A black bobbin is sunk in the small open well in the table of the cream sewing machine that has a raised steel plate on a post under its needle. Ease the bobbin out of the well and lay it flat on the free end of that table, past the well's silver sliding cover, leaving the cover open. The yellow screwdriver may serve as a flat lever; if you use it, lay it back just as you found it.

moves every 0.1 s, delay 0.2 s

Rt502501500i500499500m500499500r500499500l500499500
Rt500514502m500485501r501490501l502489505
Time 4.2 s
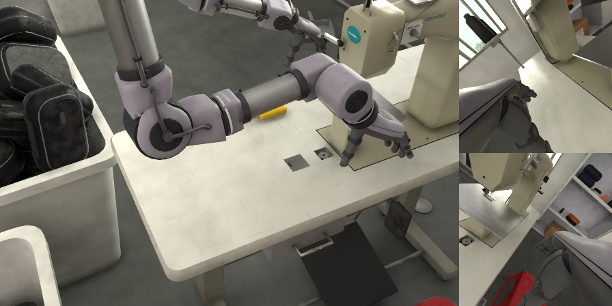C543 R568670431500600500591500542096t515488623i526605624m505606625r484606622l460602603e468621398 L552688552500600500409500459096t515512623i526395624m505394625r484394622l460398603e460608515

Rt499524502i500497501m500482501r502482503l503486506
Rt498542501i499494501m500485502r502482502l503485505
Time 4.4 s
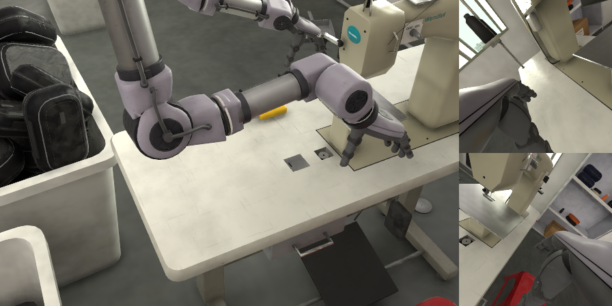C543 R568670431500600500591500542096t516491624i526604625m505603626r484604622l461599604e468621398 L552688552500600500409500459096t515512623i526395624m505394625r484394622l460398603e460608515

Rt500541497m500482498r502482501l503485504
Rt504541490m500482497r502482499l503485503
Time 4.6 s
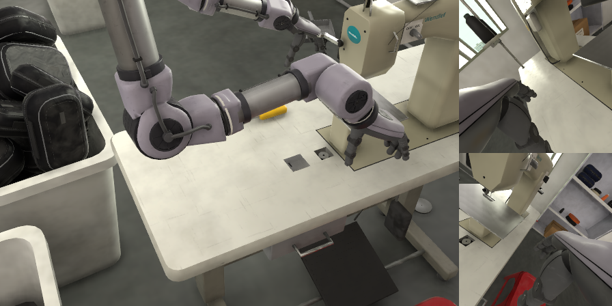C543 R568670431500600500591500542070t514511626i526602625m505590627r485591624l463589609e468621398 L552688552500600500409500459096t515512623i526395624m505394625r484394622l460398603e460608515

Rt506537486i500495500m500482497r502482498l503485501
Rt506530486i499494500m500483495r501483497l503485500
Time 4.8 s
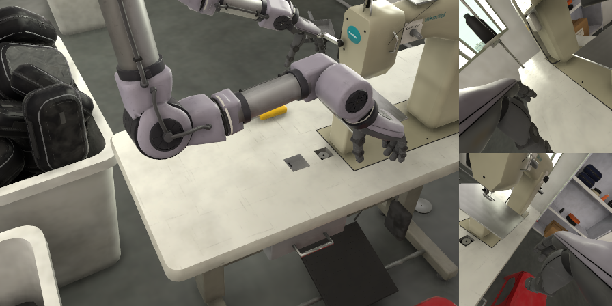C543 R568670431500600500591500542035t515538623i525598626m505579625r486580624l465580611e468621398 L552688552500600500409500459096t515512623i526395624m505394625r484394622l460398603e460608515

Ri499494500m500484494r501483495l503485499
Ri499494500m500484493r501484494l503485498
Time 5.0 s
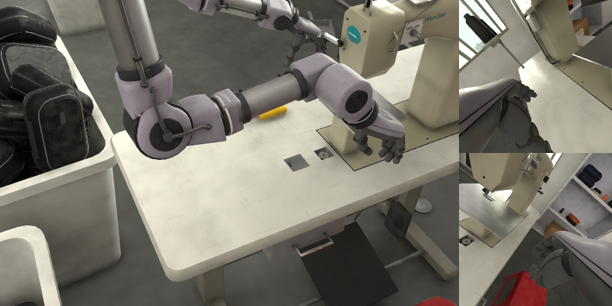C543 R568670431500600500591500542008t519559614i525594626m505569623r487569622l467570611e468621398 L552688552500600500409500459096t515512623i526395624m505394625r484394622l460398603e460608515

Ri499494500m500486492r501484493l503485497
Rm500486491r501485492l503486496
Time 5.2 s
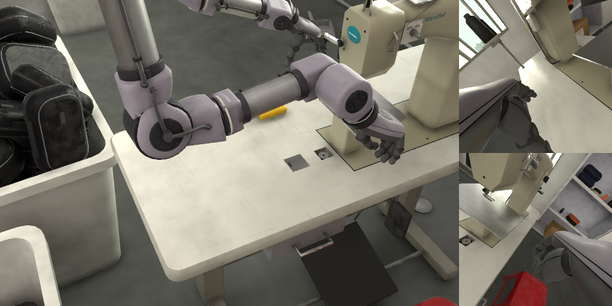C543 R568670431500600500591500542000t521567609i525591626m505558619r488558619l469561611e468621398 L552688552500600500409500459096t515512623i526395624m505394625r484394622l460398603e460608515

Rm500487490r501486491l503486495
Rm500488489r501487490l503487494
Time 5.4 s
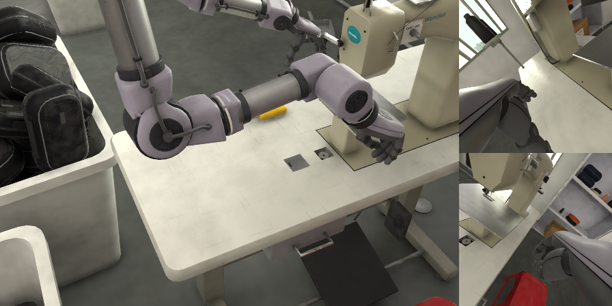C543 R568670431500600500591500542000t521568609i524587626m505550613r489549614l471552608e468621398 L552688552500600500409500459096t515512623i526395624m505394625r484394622l460398603e460608515

R497502499500503500500m500489488r501488489l503487493
R493506497501507500500m500490488r501489489l502490493
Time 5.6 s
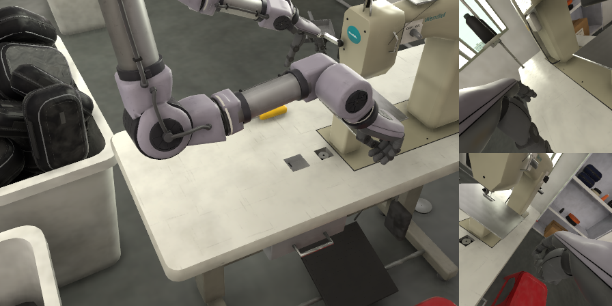C543 R568670431500600500591500542000t521568609i524587626m505542607r490540608l473543605e468621398 L552688552500600500409500459096t515512623i526395624m505394625r484394622l460398603e460608515

R488511495501511500500m500491487r501490488l501493494
R485514494501515500500m500494488r500492489l501496495
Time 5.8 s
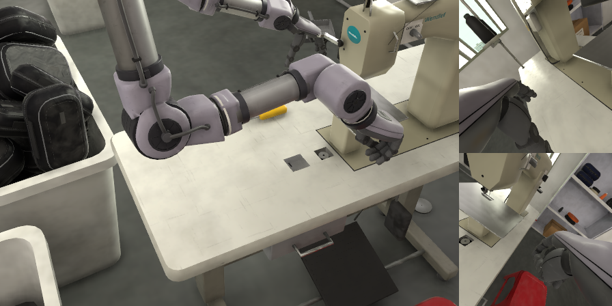C543 R566671430500600501593500537000t521568609i524587626m505535599r490533601l474535600e466622398 L552688552500600500409500459096t515512623i526395624m505394625r484394622l460398603e460608515

R483516493502517500500m500497491r500495491l501497495
R482516493502517499500m500499492r500498493l501497495
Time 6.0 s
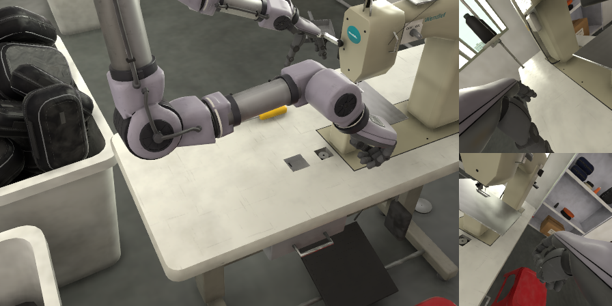C543 R563674429500600501597500526000t521568609i524587626m505531592r490527594l475532597e462622399 L552688552500600500409500459096t515512623i526395624m505394625r484394622l460398603e460608515

R482516492501517499500m500500493r500500494l500497495
R483515493501517500500m500500494r500501495l500498495
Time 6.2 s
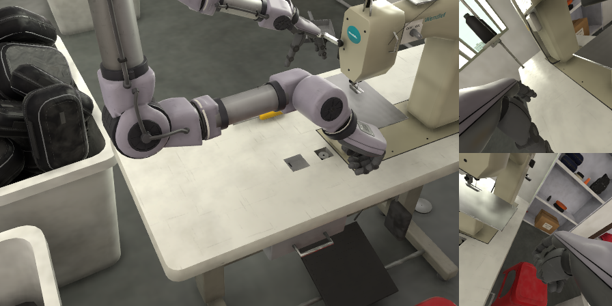C543 R559677427501600503599499513000t522568608i524587626m505530588r491525589l475530594e457623400 L552688552500600500409500459096t515512623i526395624m505394625r484394622l460398603e460608515

R484515493501517500500m500501494r500501495l500498495
R483516493501516500500m500501495r500501495l500499496
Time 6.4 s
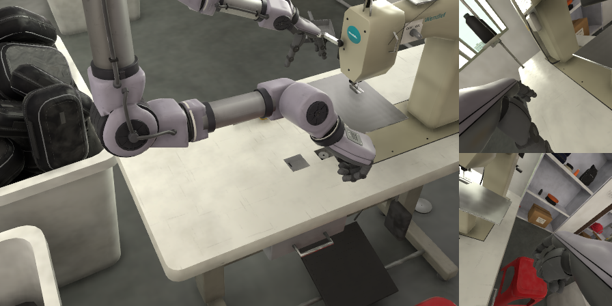C543 R555681426501600504600499500000t522569608i524587626m505531584r490526585l475529590e453623402 L552688552500600500409500459096t515512623i526395624m505394625r484394622l460398603e460608515

R482516493501517500500m500501495r500501495l500499495
R483516493502517500500m500501495r500501495l500499495
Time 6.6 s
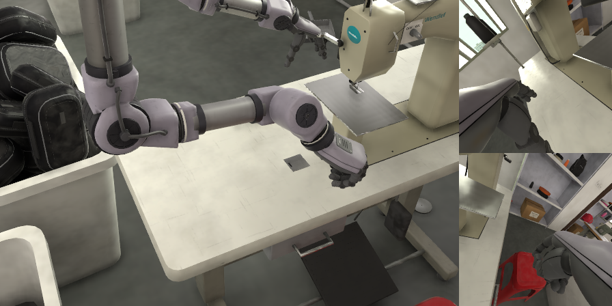C543 R552684424502600505599499487000t522569608i524587626m505532581r490526582l476528587e449623404 L552688552500600500409500459096t515512623i526395624m505394625r484394622l460398603e460608515

R483515493502516499500m500502495r500501495l500499495
R483515492501517499500m500502495r500502495l500499495
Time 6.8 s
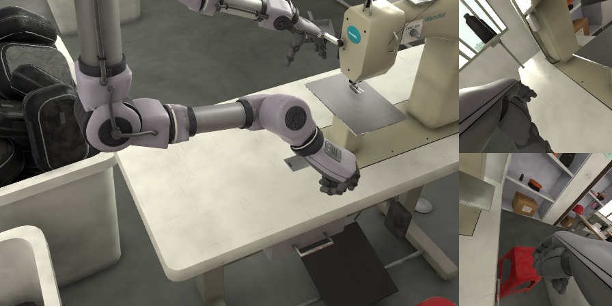C543 R548688423502600506597499474000t522569608i524586626m505532580r490527579l476527584e446622405 L552688552500600500409500459096t515512623i526395624m505394625r484394622l460398603e460608515

R484514493501516500500m500502495r500502495l500500495
R487512495501513500500m500502495r500502496l500500495
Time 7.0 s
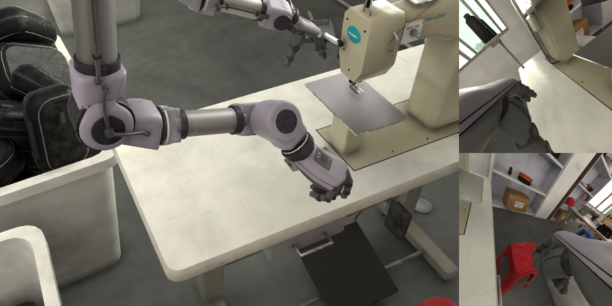C543 R545690421504600506594499465000t522569608i524586626m505534578r490527576l476527582e444622405 L552688552500600500409500459096t515512623i526395624m505394625r484394622l460398603e460608515

R490509496501510500500m500501495r500502496l500500496
R492507497501507500500r500503496l500500496
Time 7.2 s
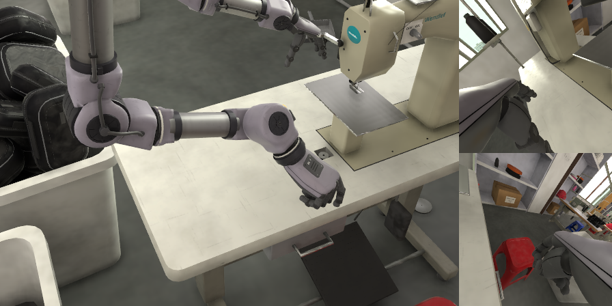C543 R541694420505600507588499453000t522570607i524586626m505535577r490529573l476527578e442622407 L552688552500600500409500459096t515512623i526395624m505394625r484394622l460398603e460608515

R496504498500504500500r500503496l500501496
R499502499l500501496
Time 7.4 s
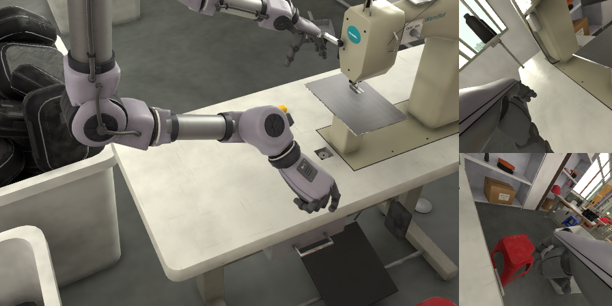C543 R539695419505600507585499447000t522570608i524586626m505535576r490531570l476527575e441622407 L552688552500600500409500459096t515512623i526395624m505394625r484394622l460398603e460608515

Rl500501496
R500500500l500501496
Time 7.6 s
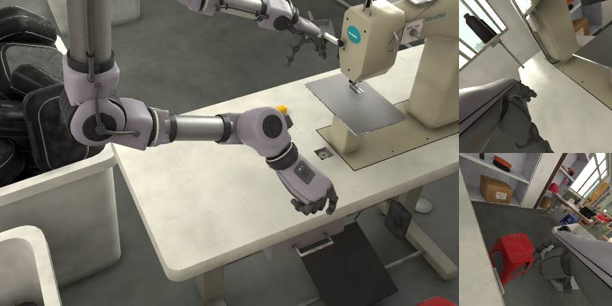C543 R539696419505600507584499446000t522570608i524586626m505535576r489532568l475527572e441622407 L552688552500600500409500459096t515512623i526395624m505394625r484394622l460398603e460608515

Rl500501496
Rl500501496 B501504503
Rl500502496 B502515511
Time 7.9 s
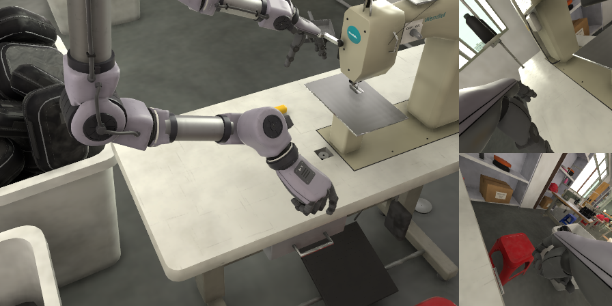C543 R539696419505600507584499446000t522570608i524586626m505535576r489533567l475528569e441622407 L552688552500600500409500459096t515512623i526395624m505394625r484394622l460398603e460608515

Rl500502496 B503529521
Rl500502496 B504542531
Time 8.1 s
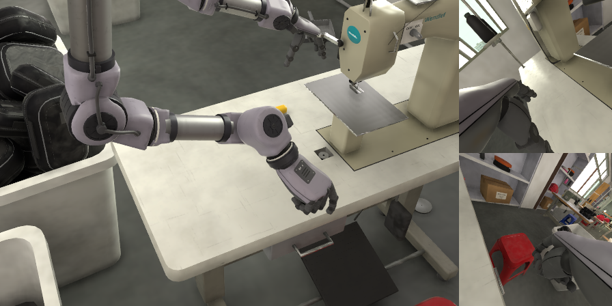C543 R539696422505600507585499448000t522570608i524586626m505535576r489533567l475529566e441622410 L550688555500600500410500457096t515512623i526395624m505394625r484394622l460398603e459608518

Rl499502496 B505551538
B505557543
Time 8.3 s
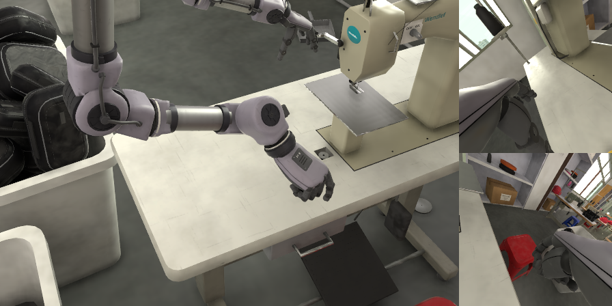C543 R538696436505600507587499451000t522570608i524586626m505535576r489533567l475530564e440622419 L543688569500600500412500453096t515512623i526395624m505394625r484394622l460398603e454608528

B505559544
B505556541
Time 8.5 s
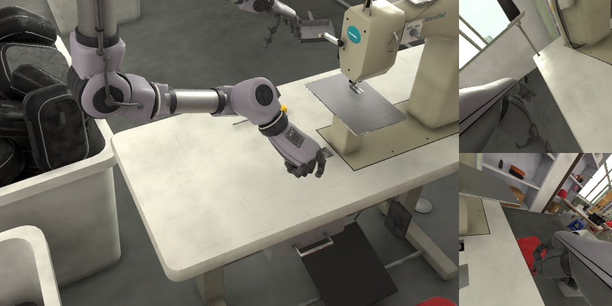C543 R535696456504600508590499457000t522570608i524586626m505535576r489533567l474532561e439622432 L531688589500600500415500448096t515512623i526395624m505394625r484394622l460398603e445608542

B505549536
B504540531
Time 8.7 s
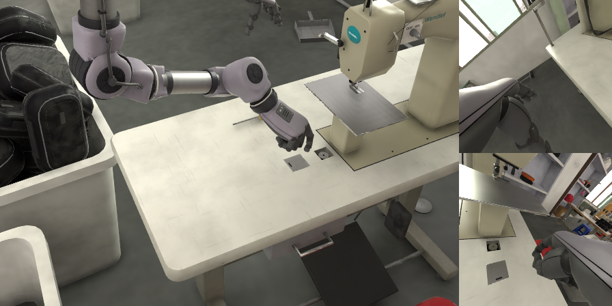C543 R530696476504600508593499463000t522570608i524586626m505535576r489533567l474532561e437622446 L518688609500600500418500442096t515512623i526395624m505394625r484394622l460398603e435608555

B503528522
B502514511
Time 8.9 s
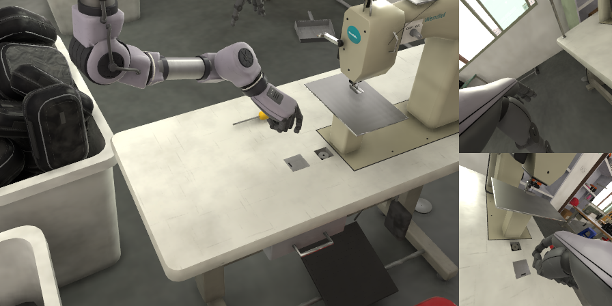C543 R527696487503600508594499467000t522570608i524586626m505535576r489533567l474532561e435622451 L510688619500600500421500439096t515512623i526395624m505394625r484394622l460398603e431608560

hold
hold
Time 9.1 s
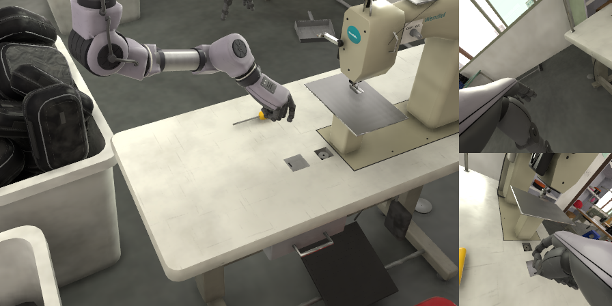C543 R525696496503600508595499470000t522570608i524586626m505535576r489533567l474532561e433622459 L503688628500600500423500437096t515512623i526395624m505394625r484394622l460398603e425608568

hold
hold
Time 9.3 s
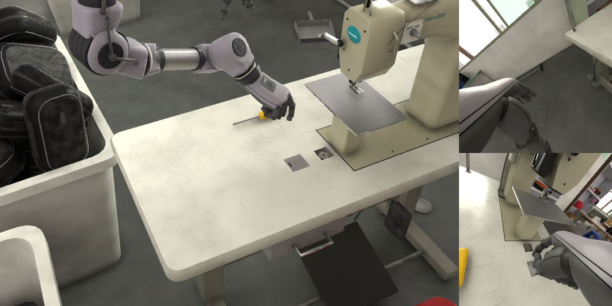C543 R526696495503600508595499470000t522570608i524586626m505535576r489533567l474532561e434622459 L504688626500600500423500437096t515512623i526395624m505394625r484394622l460398603e425608568

hold
hold
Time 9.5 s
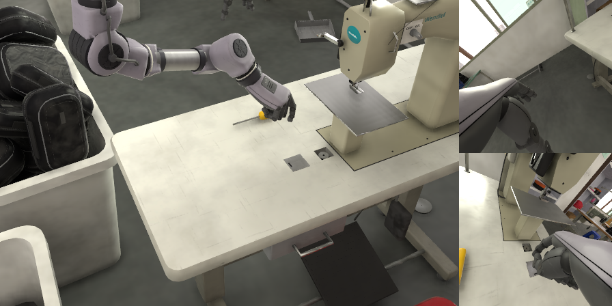C543 R525696495503600508595499470000t522570608i524586626m505535576r489533567l474532561e434622459 L504688626500600500423500437096t515512623i526395624m505394625r484394622l460398603e425608568

R508505495
R516512491
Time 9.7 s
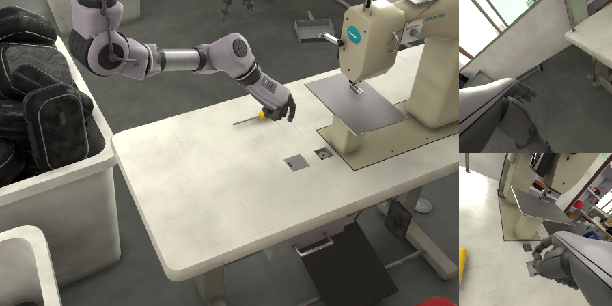C543 R525696495503600508595499470000t522570608i524586626m505535576r489533567l474532561e434622459 L504688626500600500423500437096t515512623i526395624m505394625r484394622l460398603e425608568

R524516487
R527519485
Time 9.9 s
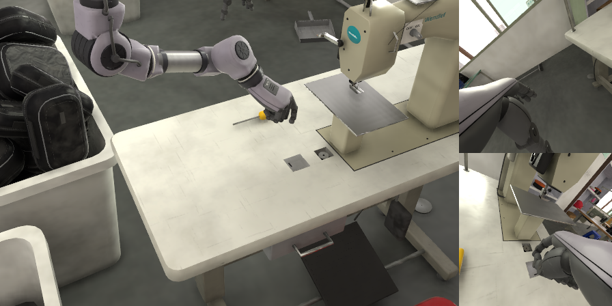C543 R529698493503600508595499470000t522570608i524586626m505535576r489533567l474532561e437622458 L504688626500600500423500437096t515512623i526395624m505394625r484394622l460398603e425608568

R526518485
R521515488
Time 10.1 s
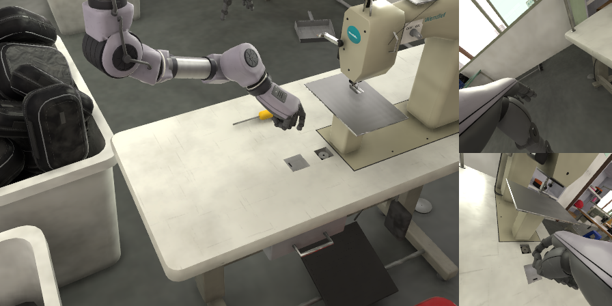C543 R535703490503600508595499470000t522570608i524586626m505535576r489533567l474532561e444623457 L504688626500600500423500437096t515512623i526395624m505394625r484394622l460398603e425608568

R516511491
R511508494
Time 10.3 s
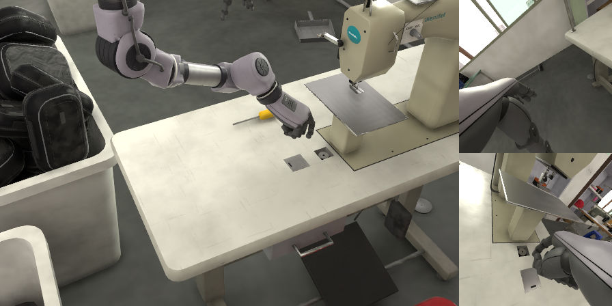C543 R540706487503600508595499470000t522570608i524586626m505535576r489533567l474532561e449623457 L504688626500600500423500437096t515512623i526395624m505394625r484394622l460398603e425608568

R506504496
hold
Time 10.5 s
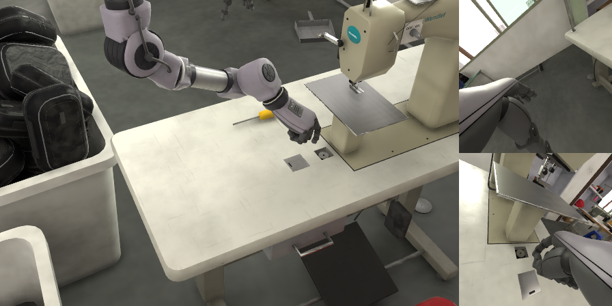C543 R542708485503600508595500470000t522570608i524586626m505535576r489533567l474532561e452623457 L504688626500600500423500437096t515512623i526395624m505394625r484394622l460398603e425608568

hold
hold
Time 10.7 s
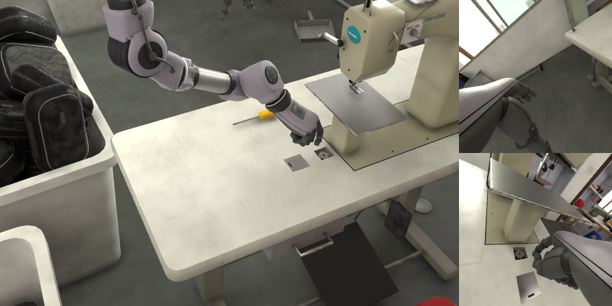C543 R543708485503600508595499470000t522570608i524586626m505535576r489533567l474532561e453623457 L504688626500600500423500437096t515512623i526395624m505394625r484394622l460398603e425608568

R504505503
R509509505
R514512507
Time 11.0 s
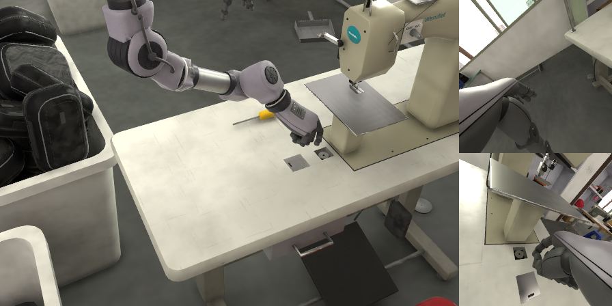C543 R543708485503600508595499470000t522570608i524586626m505535576r489533567l474532561e453623457 L504688626500600500423500437096t515512623i526395624m505394625r484394622l460398603e425608568

R516515507
R515515507
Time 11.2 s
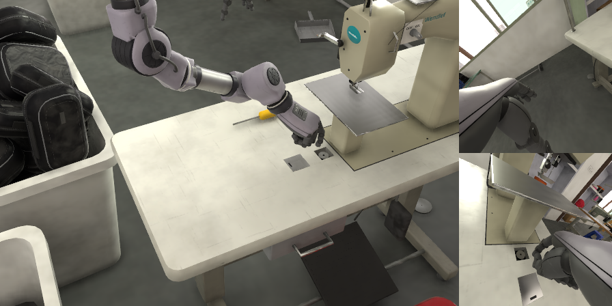C543 R545711486503600508595499470000t522570608i524586626m505535576r489533567l474532561e457623461 L504688626500600500423500437096t515512623i526395624m505394625r484394622l460398603e425608568

R512514505
R509513502
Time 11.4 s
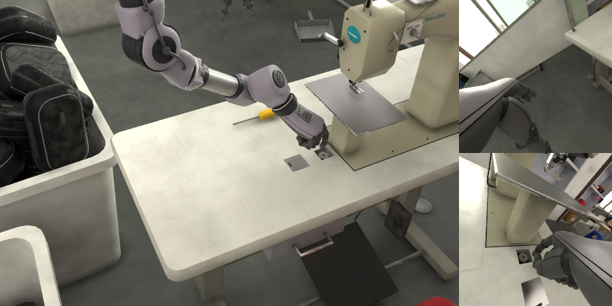C543 R549715488503600508595499470000t522570608i524586626m505535576r489533567l474532561e463622465 L504688626500600500423500437096t515512623i526395624m505394625r484394622l460398603e425608568

R507511500
R504509500
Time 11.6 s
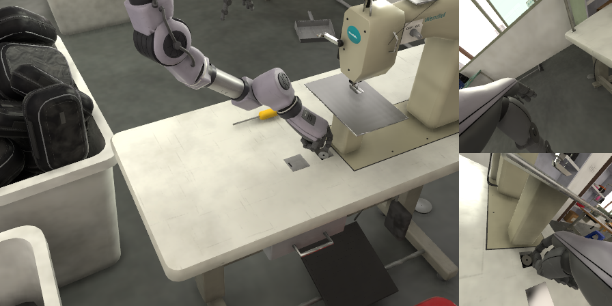C543 R551718489503600508595499470000t522570608i524586626m505535576r489533567l474532561e467622468 L504688626500600500423500437096t515512623i526395624m505394625r484394622l460398603e425608568

R501508500
R499506501
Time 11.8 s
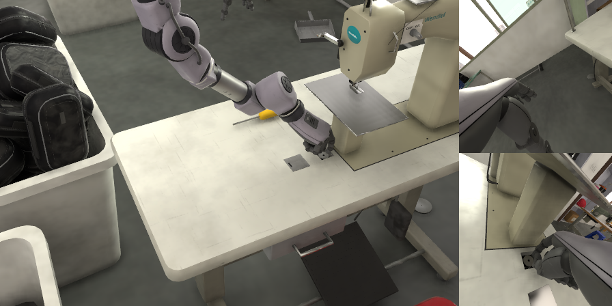C543 R552720489503600508595499470000t522570608i524586626m505535576r489533567l474532561e469621469 L504688626500600500423500437096t515512623i526395624m505394625r484394622l460398603e425608568

R498504501
R496503501
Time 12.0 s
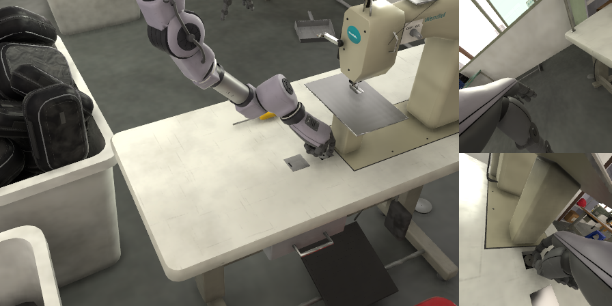C543 R553722489503600508595499470000t522570608i524586626m505535576r489533567l474532561e471620471 L504688626500600500423500437096t515512623i526395624m505394625r484394622l460398603e425608568

R495501501
R494500502i500499499
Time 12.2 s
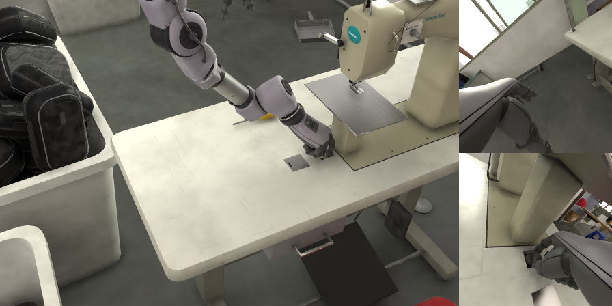C543 R552722489503600508595499470000t522570608i524587626m505535576r489533567l474532561e471620471 L504688626500600500423500437096t515512623i526395624m505394625r484394622l460398603e425608568

R495500502
R498498501
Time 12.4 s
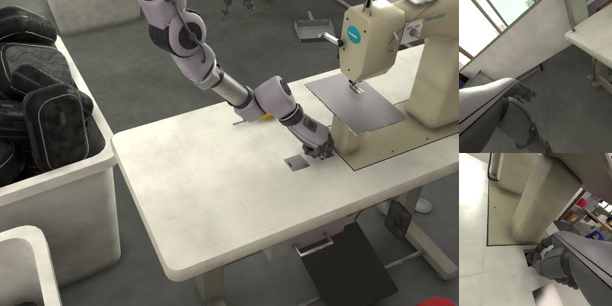C543 R551722489503600508595499470000t522570608i524587626m505535576r489533567l474532561e470621471 L504688626500600500423500437096t515512623i526395624m505394625r484394622l460398603e425608568

R502496500
R506496498
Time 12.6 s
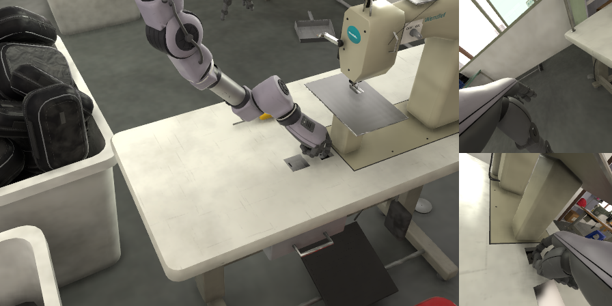C543 R550722490503600508595499470000t522570608i524586625m505535576r489533567l474532561e469621470 L504688626500600500423500437096t515512623i526395624m505394625r484394622l460398603e425608568

R508499497i500501501
R507503497
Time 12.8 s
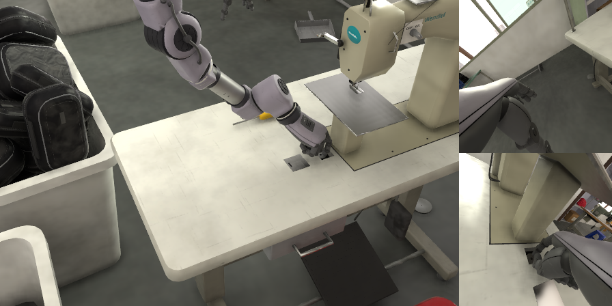C543 R550722490503600508595499470000t522570608i524586625m505535576r489533567l474532561e469621470 L504688626500600500423500437096t515512623i526395624m505394625r484394622l460398603e425608568

R505506498
R502507499
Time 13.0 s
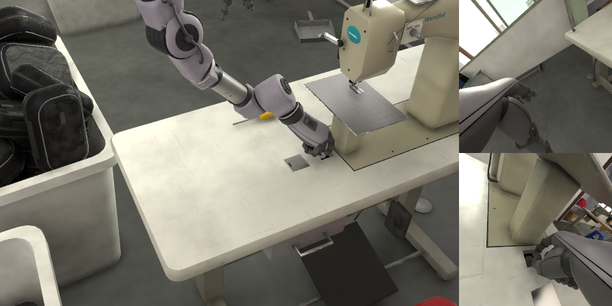C543 R553722489503600508595499470000t522570608i524587625m505535576r489533567l474532561e472620471 L504688626500600500423500437096t515512623i526395624m505394625r484394622l460398603e425608568

R501506500
R499505500
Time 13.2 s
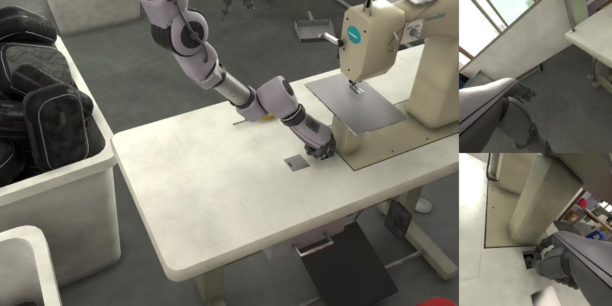C543 R553723489503600508595499470000t522570608i524587626m505535576r489533567l474532561e474620472 L504688626500600500423500437096t515512623i526395624m505394625r484394622l460398603e425608568

R497504500i500499499
R495503501
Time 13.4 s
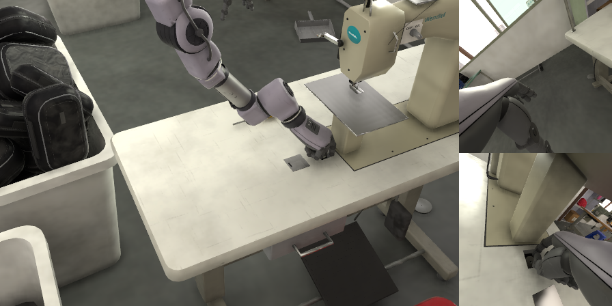C543 R553724489503600508595499470000t522570608i524587626m505535576r489533567l474532561e476619473 L504688626500600500423500437096t515512623i526395624m505394625r484394622l460398603e425608568

R495502502
R496499502
